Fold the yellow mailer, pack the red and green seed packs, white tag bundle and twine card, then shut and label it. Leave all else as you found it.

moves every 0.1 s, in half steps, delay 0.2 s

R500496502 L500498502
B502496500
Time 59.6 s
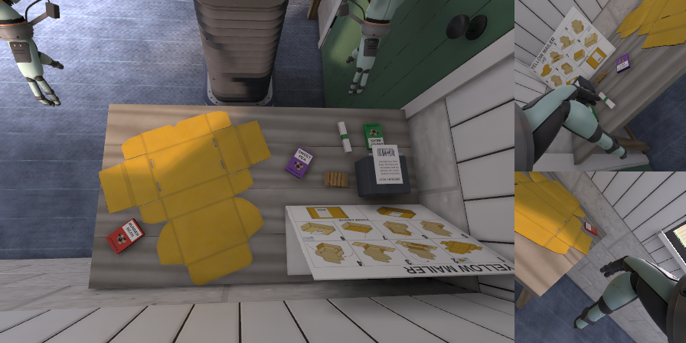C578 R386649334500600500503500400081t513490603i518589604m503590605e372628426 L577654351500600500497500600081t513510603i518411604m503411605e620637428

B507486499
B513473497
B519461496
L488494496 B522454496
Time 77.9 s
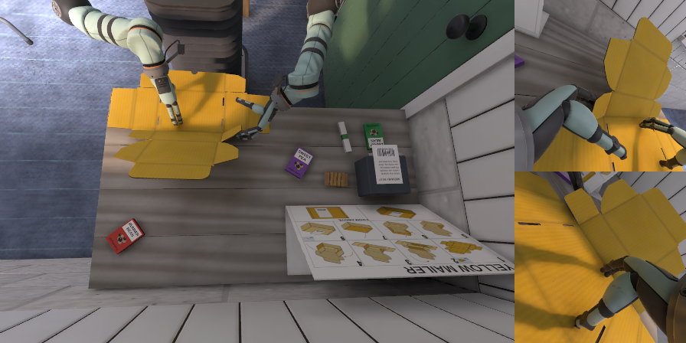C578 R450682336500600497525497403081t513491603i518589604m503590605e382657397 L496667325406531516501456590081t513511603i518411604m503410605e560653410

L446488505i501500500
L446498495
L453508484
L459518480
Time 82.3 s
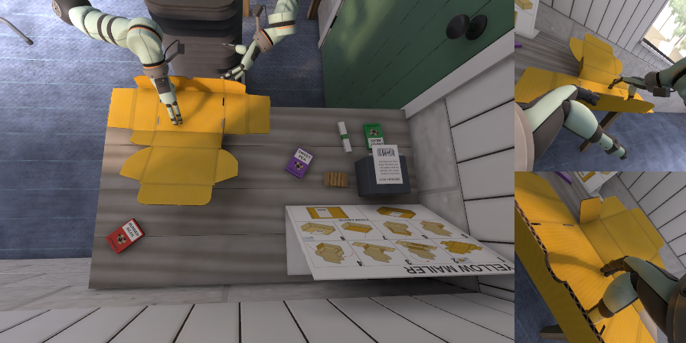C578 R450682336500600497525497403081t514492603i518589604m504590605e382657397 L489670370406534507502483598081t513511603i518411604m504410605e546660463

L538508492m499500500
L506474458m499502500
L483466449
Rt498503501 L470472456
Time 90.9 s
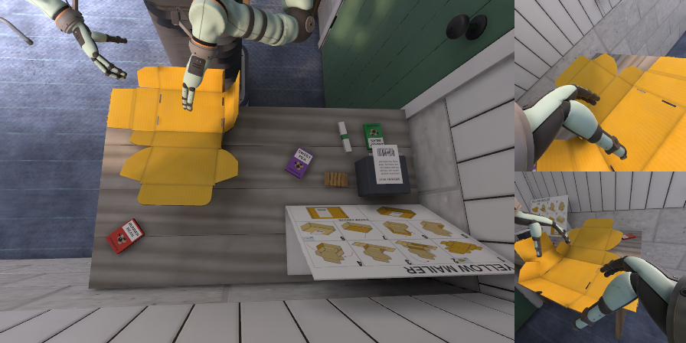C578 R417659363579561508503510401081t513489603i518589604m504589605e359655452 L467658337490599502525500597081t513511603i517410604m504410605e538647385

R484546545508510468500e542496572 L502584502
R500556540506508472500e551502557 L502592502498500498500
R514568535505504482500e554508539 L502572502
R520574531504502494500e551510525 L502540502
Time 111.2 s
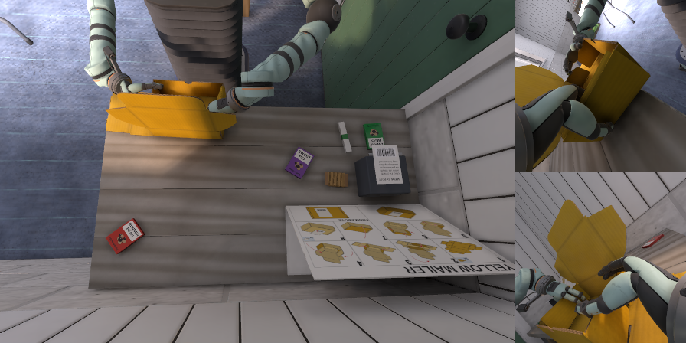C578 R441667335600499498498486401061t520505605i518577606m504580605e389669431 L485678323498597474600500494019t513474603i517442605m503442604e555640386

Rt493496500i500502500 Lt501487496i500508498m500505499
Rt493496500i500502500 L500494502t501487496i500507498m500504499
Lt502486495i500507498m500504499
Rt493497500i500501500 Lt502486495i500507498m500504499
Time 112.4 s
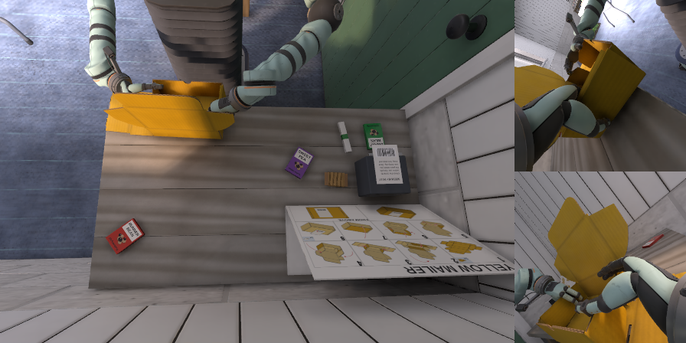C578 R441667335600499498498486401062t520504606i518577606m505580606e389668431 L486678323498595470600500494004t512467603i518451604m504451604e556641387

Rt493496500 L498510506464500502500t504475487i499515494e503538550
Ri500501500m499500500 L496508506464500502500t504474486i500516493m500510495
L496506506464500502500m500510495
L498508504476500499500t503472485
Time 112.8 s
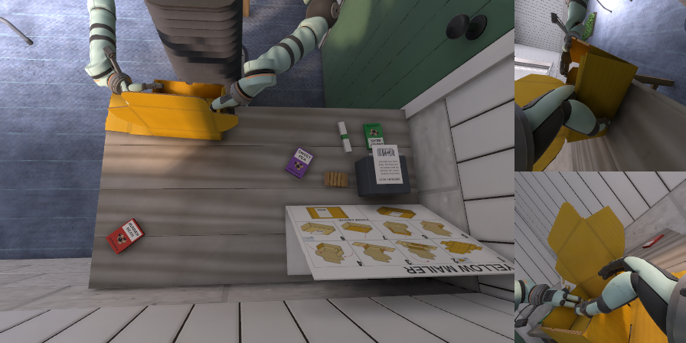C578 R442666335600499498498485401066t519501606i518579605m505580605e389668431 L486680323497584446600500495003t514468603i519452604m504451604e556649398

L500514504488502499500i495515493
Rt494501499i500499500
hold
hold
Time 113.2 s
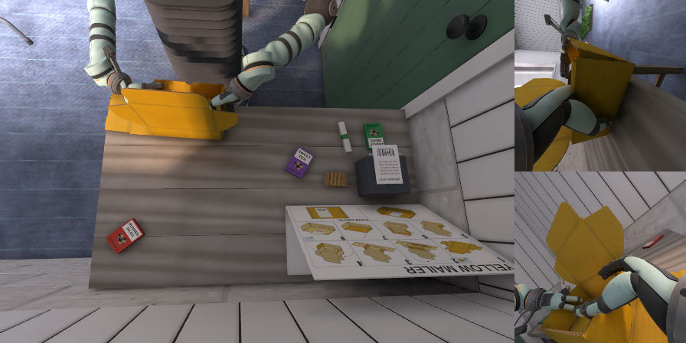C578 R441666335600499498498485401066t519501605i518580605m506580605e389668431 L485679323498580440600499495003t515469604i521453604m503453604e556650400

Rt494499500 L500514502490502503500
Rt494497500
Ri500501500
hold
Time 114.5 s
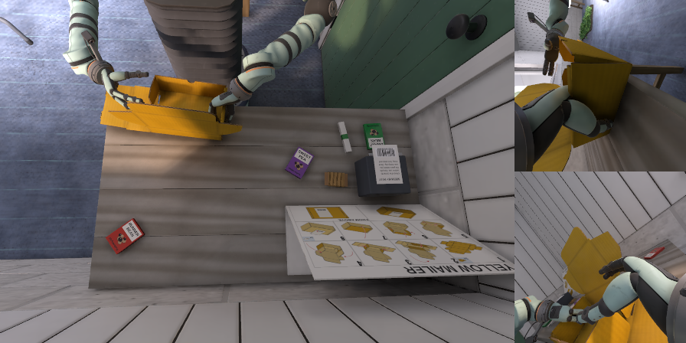C578 R431654337600502500500482402081t513493604i518587605m504587606e375665432 L485680323497580440600500495008t514472604i521451604m503451604e557650400

R463510516473486519500 L498446500532500498500t499513499i500484500m500487500
R467516520473486519500 L498438502530494500500t499507500i498491501m500493501
R471522522475486519500 L496450502520480505500t499508500i496490500m501491501
R475524521475486519500 L494462502514472505500t499511500i495488499m501487500
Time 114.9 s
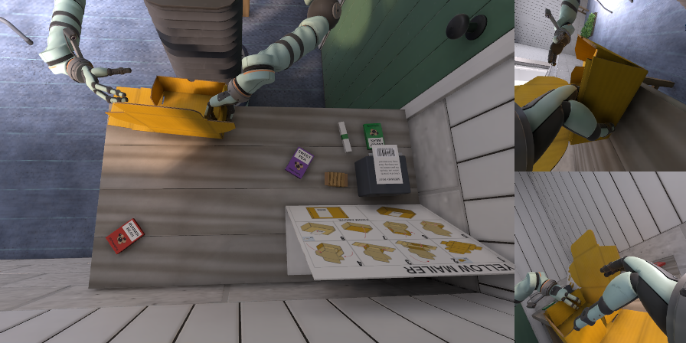C578 R420658341598519508515462409081t513490603i518589604m504590605e370663431 L485671324499592461600500496034t513484604i521436605m503439605e558642390

R477526521473486521500 L496466502512470505500t499517499i497486500m501481499
R475526521473486521500 L492470502512468505500t500521498i500486500m500481498
R475526521475486519500 L484474505512468505500t500516500i501486500m500485500
R475526521475486519500 L476478507512470507500t501510499i501489499m500489500e479506491
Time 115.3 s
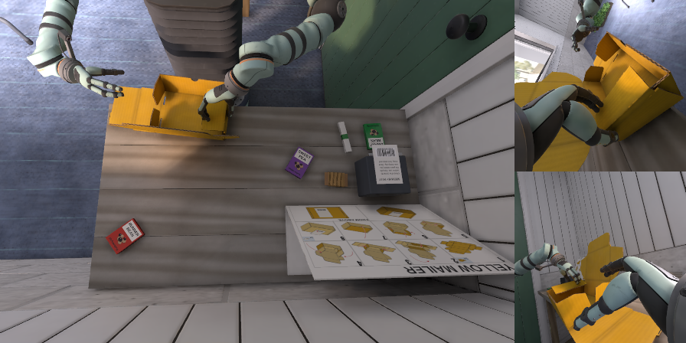C578 R415663346593535512529449419081t513490603i518589604m504590605e367662430 L484665324502595470599503517060t512497604i517424605m504424605e557639387

R477526521475486521500 L472486507512470507500m500494501
R477526521475486521500 L472494507512470505500t500502500
R475526521473486521500 L470496510510470505500
R477524521473488519500 L470498510510470505500
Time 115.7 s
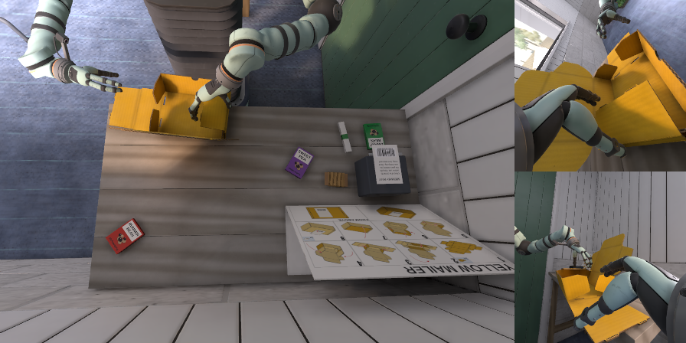C578 R408671351584553513548440436081t513490603i518589604m504590605e364660430 L477661326504598481590505543081t513510603i518412605m504411605e553640385

R477524523475488519500 L470502508512470505500
R477526523475486521500 L474508507512470505500
R477526523475486521500 L480516507512470505500
R477526523475486521500 L486524505512470505500
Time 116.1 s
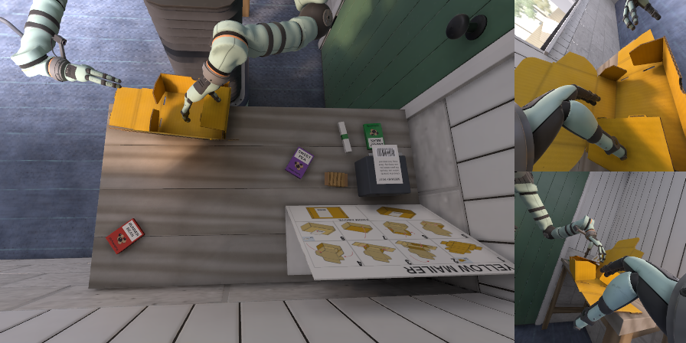C578 R403677355575566509561437452081t513490603i518589604m504590605e362659432 L472662327503599490579503561081t512511603i518412605m504410605e546642383

R477526521473486521500 L490532503510472505500
R477526521475486519500 L494552502506480506500t504499501
R477526523475486519500 L496584504502490504500t509495503
R479536519477488519500 L502600504t515489506
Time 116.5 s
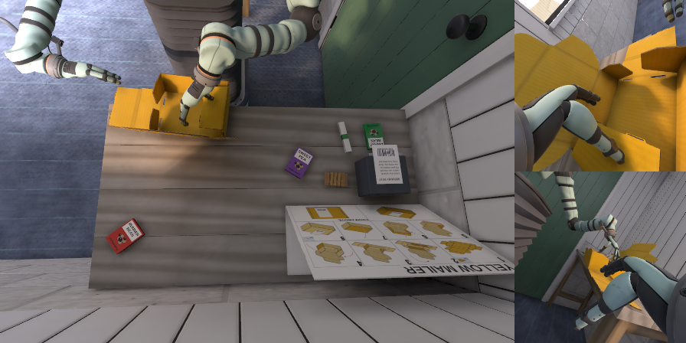C578 R397684359563578501575440472081t513490603i518589604m504590605e361658434 L468667327501600499564500577081t503517600i518412605m504410605e541645384

R510490491506502496500 L504502496498500504500t517484508
L504498498t518479510
Lt515479508
Lt510480506
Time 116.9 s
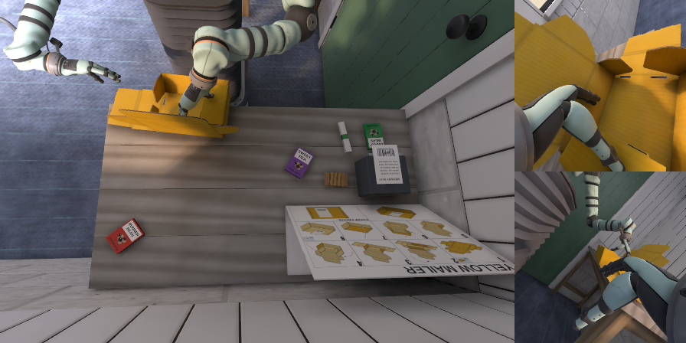C578 R396686360560580499578441478081t513490603i518589604m504590605e360658434 L467667327505600504563494578081t511518600i518412605m504410605e539644382

Lt509480506
Lt509479506
R502498500502502500500t500501500i500499500m500499500
R502478498508504498500t500504501i500495501m500495500 Lt509479505
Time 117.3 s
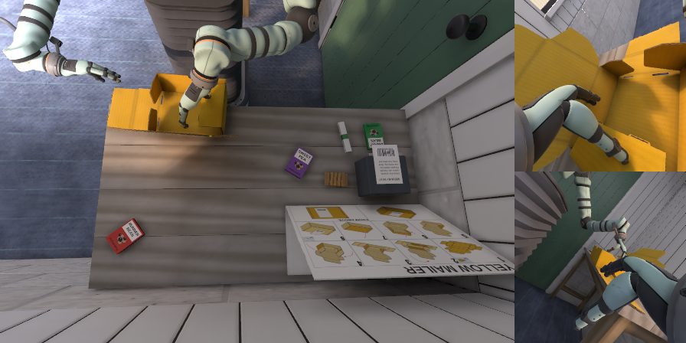C578 R396686361560580499577441477081t513490603i518589604m504590605e360658434 L468667327504600503563495578081t513515602i518412605m504410605e540644382

R502452498514508495500t500505501i500495501 Lt509479505
R504446496522512491500t500507501i500494501m500495500 Lt508478505
R504452494527514489500i500496500m500495500 Lt508477505
R509458489529516488500i500499500m500499500
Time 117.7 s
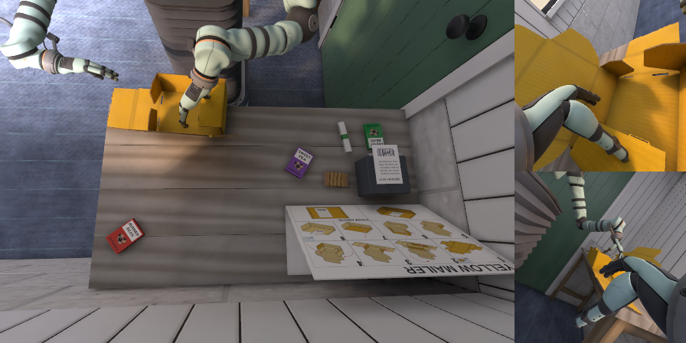C578 R397678360563577504574441466077t513495604i518583605m504585605e357656435 L468667327503600503563495578081t514513602i518412605m504410605e540644382

R515462483529516488500t500513501i500492501m500496500 Lt507477504
R519468479529516488500t499500500i501500500m499500500
R523474477529516488500i500501500m500498500e505502488
R527476475529516486500t500494499i500503499 Lt506477504
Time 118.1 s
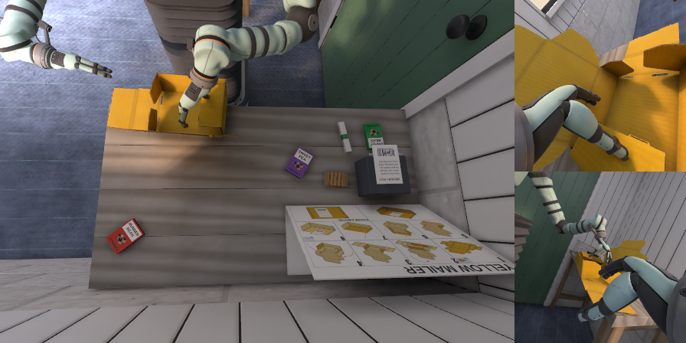C578 R400669357570570513563446444063t513504605i518577606m504581605e355654434 L468667327504600503563495578081t515512603i518412605m504410605e540644382

R527480473529518486500
R526480471529518488500 Lt504478504
R527480473529516488500
R527482473529516488500 Lt503478504
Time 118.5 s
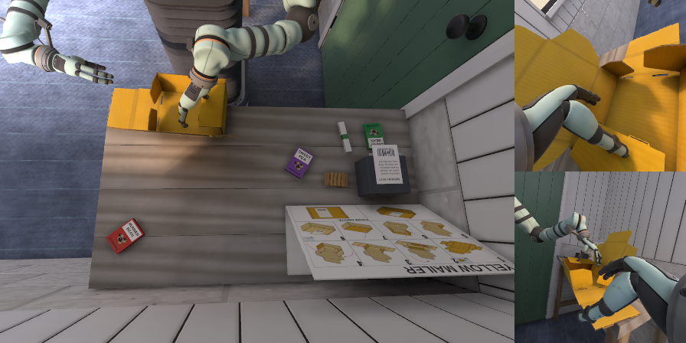C578 R405665352578560518552454428070t513498604i518580605m504581605e356654431 L467667327504600503563495578081t515511603i518412605m504410605e540644382

R529482472529518488500
R529480472529518488500
R527480475529516488500 Lt502478504
R527482473530516490500
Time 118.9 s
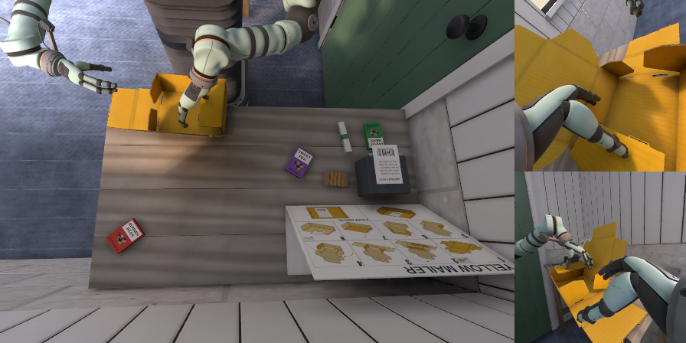C578 R411661346585548520538470413070t513498604i518580605m504581605e356654427 L467667328504600503563495578081t515511603i518412605m504410605e540644382

R529482472530516490500
R529480474529516488500 L498510502496508504500t501479504
R527482475529518488500 L496510504496518504500
R527482473529518488500e501498482 L494510506494524504500
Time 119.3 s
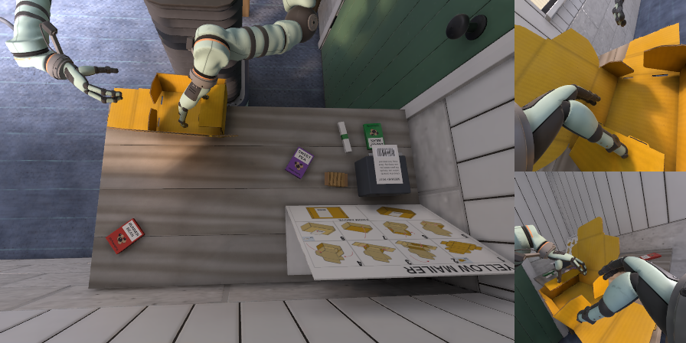C578 R418657339591536520525489404070t513498604i518580605m504581605e355653423 L467667328504600503563495577081t514510603i518412605m504410605e540644382

R529480474529516488500e501496478 L494510508496528504500t500479504
R529482474529516488500e499492476 L494510508496528504500
R529482474529518488500 L494510506496526504500t499480503
R533486476529518488500 L496512504496520506500
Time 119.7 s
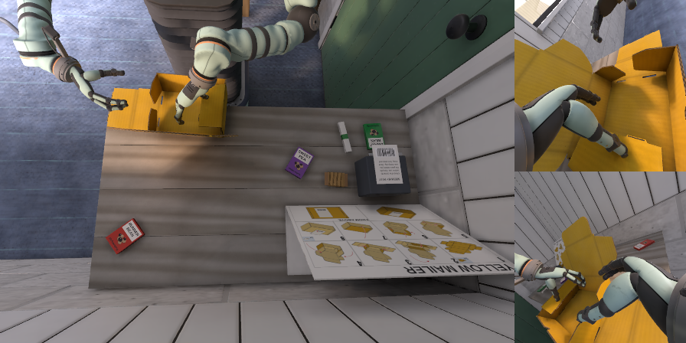C578 R424652333596523515513510401070t513498604i518580605m504581605e355651418 L466667329504600503576495565081t515509604i518412605m504410605e541642381

R535494476532516490500 Lt498481503
R535504478532516490500 Lt498481503
R537512482529518488500 Lt497481503
R541520486526516491500
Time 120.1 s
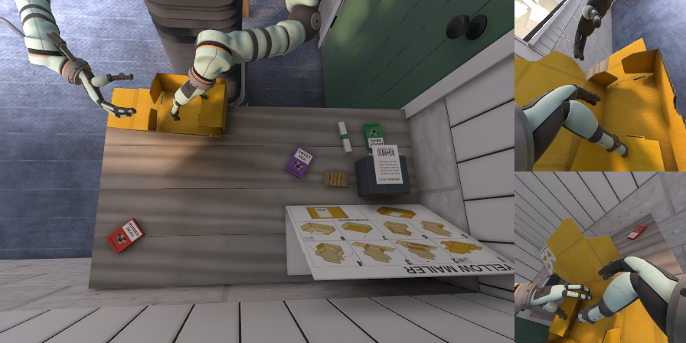C578 R431650328599512507502532405070t513498604i518580605m504581605e355649412 L465667330504600502582496557081t515510604i518412605m504410605e541641380

R547528485522512493500 L504510500t496481503
R536532494516508495500 Lt496482503
R516530505e521518513
R505522514 L502512500496502504500t495483503
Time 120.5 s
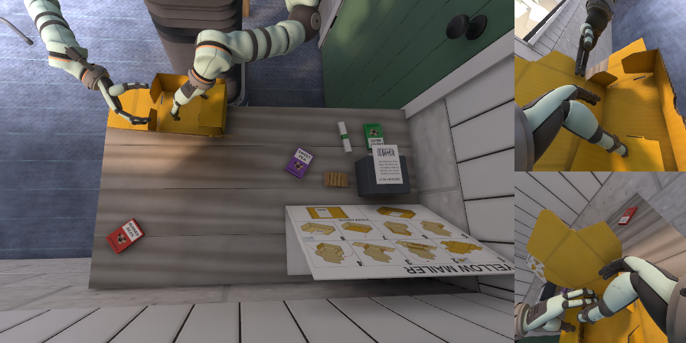C578 R440655324600505498496549413070t513498604i518580605m504581605e361653409 L465667330504600502582496557081t515510604i518412605m504410605e541641380

R501510518
R501506520 Lt495483503
R501508520 L504510498t495484503
R501510522
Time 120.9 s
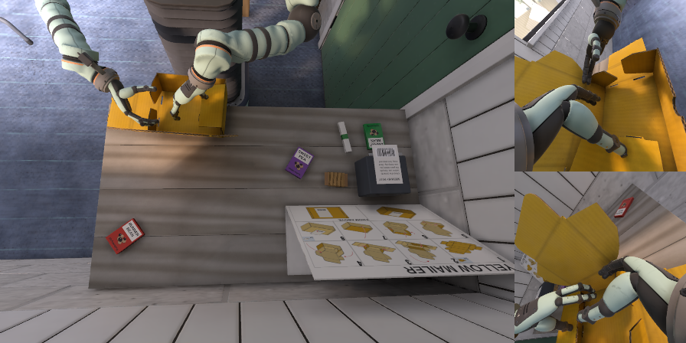C578 R441659327600505497495550413071t513498604i518580605m507581605e362655413 L465667330504600502582495557081t514510604i518412605m504410605e541641380

R503512522m495499500
R503516518m493498500 L500480504t494485503
R501518510m491498500 L495438514498500504500
R498514502 L492434544500496502500t498497500
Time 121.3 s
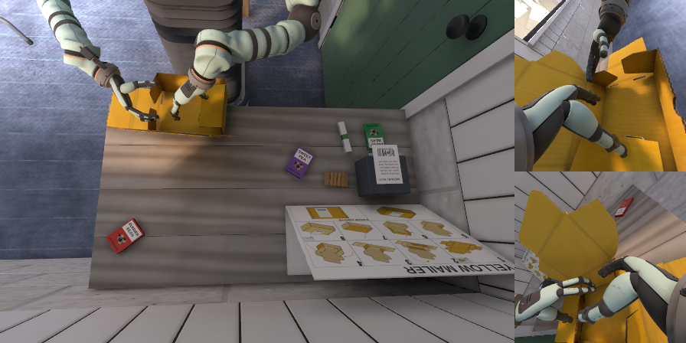C578 R442660331600505497495548413069t513498604i519580605m509579605e362656416 L465666331504600502582495557081t512507604i518412605m504410605e541641380

Rm492508499 L492462579502494498500t503510498
Rm492511499 L493482597504490498500t504514497e511510511
Rm491514499 L495492602504490498500e507514514
R500512498m491516498 L495496602506490496500t502507498e502508508
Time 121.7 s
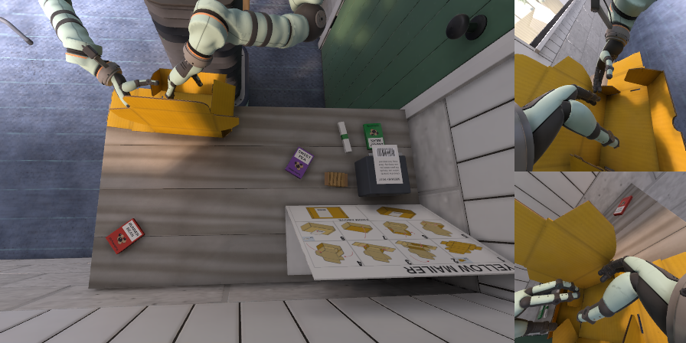C578 R442660331600505496494549413065t513498604i518580605m506571605e362656417 L463656343504600502579495561077t510501605i518412605m504410605e544639380

Rm491517498 L495498602506490496500e496504502
Rm490519497 L495498598506490496500e490502499
Rm489520497 L495498590506492496500e481500491
Rm489521496 L495498564504494496500e483496489
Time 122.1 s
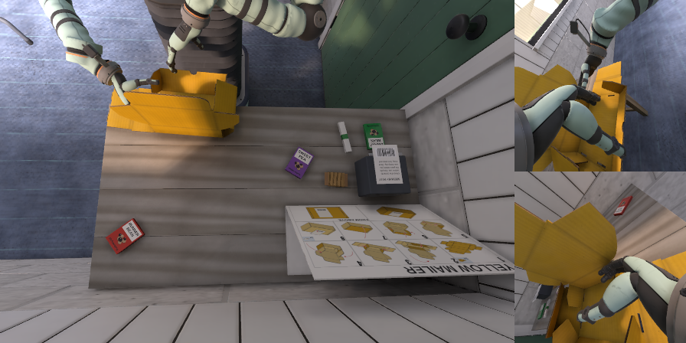C578 R442660332600505496494548413066t513498604i518580605m505572606e362656417 L462655367506600505574492567081t512510603i518412605m504410605e543641381

Rm488522495 L498500532e490496493
Rm488522494 L501498510504500498500e496498496
Rm489523494 Le498500498
Rm489523494 L500500496502500500500
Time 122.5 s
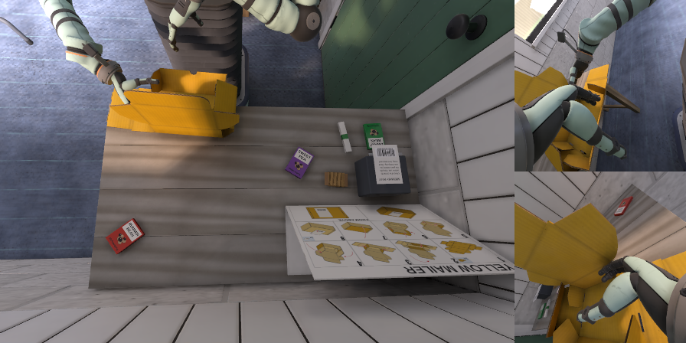C578 R442660332600505496494548413067t513498604i518580605m504575606e362656417 L462655379507599507571490570081t513511603i518412605m504410605e541641380

Rm488524493
Rm488524493
Rm488524493
Rm488524492
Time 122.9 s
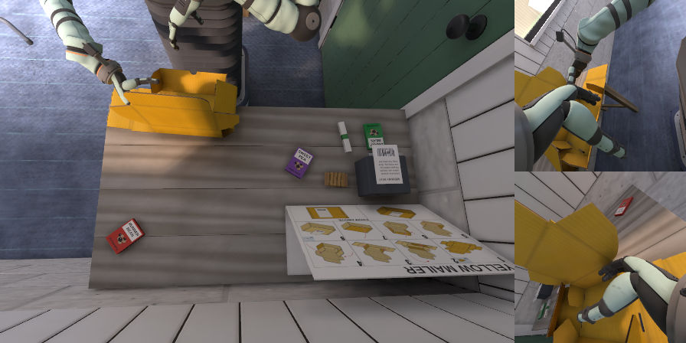C578 R442660332600506496494548412068t513498604i518580605m504577606e362656417 L462655379508599508571489570081t513511603i518412605m504410605e541641380

Rm488524492
Rm488524492
Rm488524492 L498504494
L496532494
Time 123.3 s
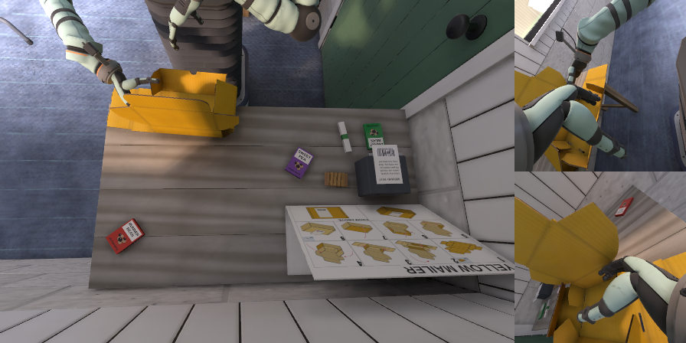C578 R442659332600506496494547412070t513498604i518580605m504579605e362656417 L462655379508599508571489570081t513511603i518412605m504410605e541641380

L494566494
Rm487522492 L493582490
L493580484
Rm485518493 L495544474
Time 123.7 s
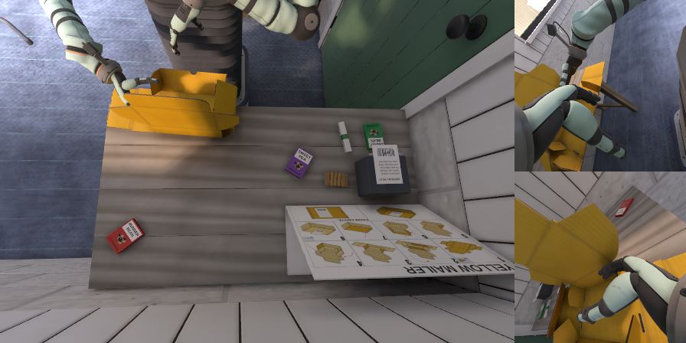C578 R442659332600506496494547412072t513498604i518580605m505584605e362656417 L461665379508599508571489570081t513511603i518412605m504410605e543648388

R498520496508498496500m485517494 L496502462
R496524498496498496500m485516494 L498486460500498500500
R496528502484496497500m485515494 L498486464500498500500
R496528504478496495500m485513494 L498492464m498497499
